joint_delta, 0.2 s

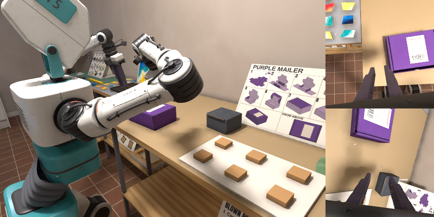R joints 126 53 -92 123 90 -88 -23, 467 -198 203, 58 2 -82, 82 3 58, 50. L joints 120 43 -84 106 105 -102 68, 440 181 200, 25 1 -97, 4 -100 0, 26. Torso joints 206. Base. Camera -133 -814 460, 60 72 -35, 74 -66 -8

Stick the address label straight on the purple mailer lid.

done
